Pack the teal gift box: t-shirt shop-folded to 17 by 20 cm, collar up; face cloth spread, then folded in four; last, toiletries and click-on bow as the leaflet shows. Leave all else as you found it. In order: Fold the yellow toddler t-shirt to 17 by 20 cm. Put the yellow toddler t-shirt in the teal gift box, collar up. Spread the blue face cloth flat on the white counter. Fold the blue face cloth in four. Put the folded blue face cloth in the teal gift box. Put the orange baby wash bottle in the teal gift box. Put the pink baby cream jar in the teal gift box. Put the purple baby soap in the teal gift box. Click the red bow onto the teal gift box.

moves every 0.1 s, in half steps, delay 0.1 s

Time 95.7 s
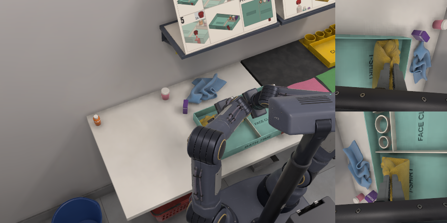C552 R573791475479587545537550422004e645708411 L543791462478587544462451578006e521704375

R512528474490500495500 L512528474492500495500e507500502
R507514485492500496500 L507514485494500496500
L502504493497500499500
hold
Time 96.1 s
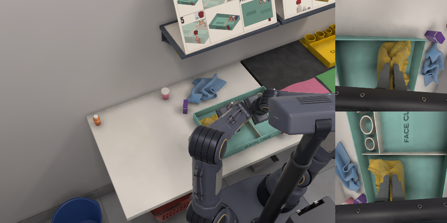C552 R575796471481590540539544419004e645708411 L546796457481590540461456581006e522704376

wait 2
L499498498
R500502496 L500500496498500501500
R506514487492500496500 L506514487492500496500
R513528478487500494500 L513528478486500492500
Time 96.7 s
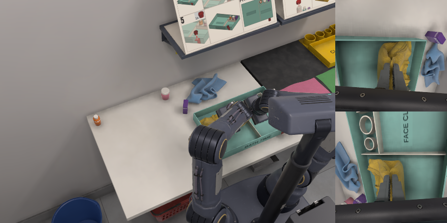C552 R575797471482590539539543418004e645708411 L546797457481590538461457582006e522704376

R514532475485500493500 L514532474485500493490
R514532474482500492500 L514532474485500493500
R512530474484500491500 L512530474484500491500
R512530474484500491500 L510530475482500492500
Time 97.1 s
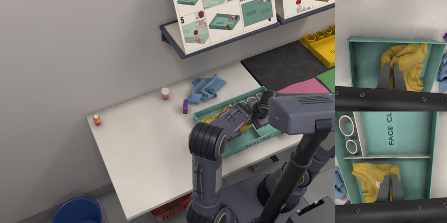C552 R578804466487595527541530414004e643707413 L549804452487595528459469586006e522705379

R511530477482500492500 L509528478482500492500
R509528479482500492500 L509526479484500491500
R506522483489500493500 L508524482489500493500
R505518485492500496500 L505522485492500496500
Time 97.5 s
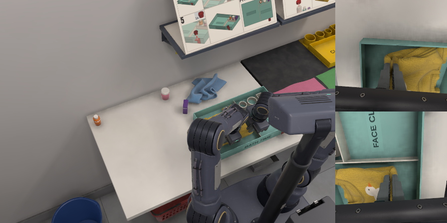C552 R580811461493599515542517411004e638707418 L551810447492598516457483589005e521707384

R506518487493500498500 L505518485492500496500
R505516490495500498500 L505516490494500496500
R502510493 L502508493
R500502496
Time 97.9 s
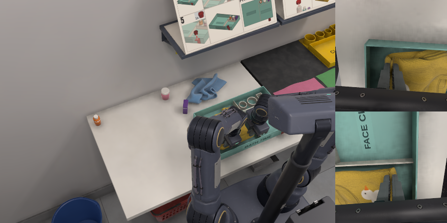C552 R581814459495599511543513410004e636707420 L552814445495599511457488589005e521708387

hold
hold
L499500498
L499500498498500501500
R501500497499500498510 L499500498498500501510
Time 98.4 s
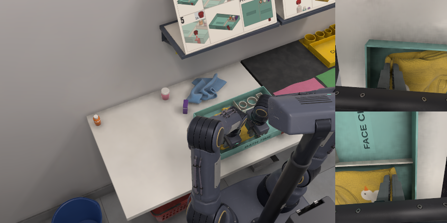C552 R581814459495599511543513410004e636707420 L552815445495599511457488589005e521708387

R502502495495500498504 L502500495497500499503
R502502493493500498507 L502502493495500498507
R500500496495500498500 L500502496494500496500
R499498498497500497505 L501500497495500498500
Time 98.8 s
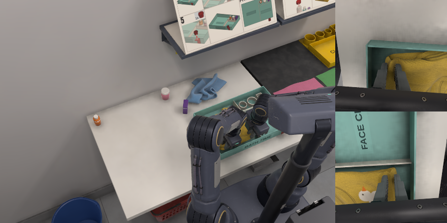C552 R582815458496600508543509410007e635707421 L552815445496600508457491590009e521708388

R499498498497500499500 L499498498497500499510
R499498498497500499515 L499498498497500499514
R500498500497500499500 L499498498497500499500
R500498500497500499500 L499498498497500499500
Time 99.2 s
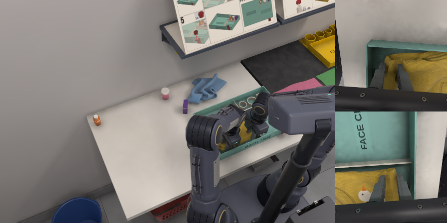C552 R582815459497600506543506410022e634707422 L552815445497600506457494590022e520708389

R499496498 L499496498
R499492498 L499492498
R499482498 L500482500
R499470498497500499503 L500470500497500499500
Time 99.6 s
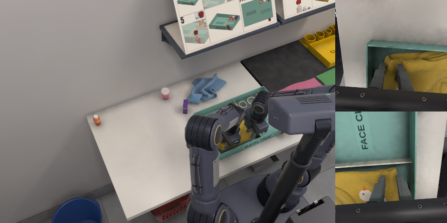C552 R582814459498600505543505410022e634707422 L552814445498600505457495590022e520708389

R499456498 L499456498
R499448503497500499516 L498448501497500499515
R501446508 L500446504
R502450516499500498526 L500450513497500499530
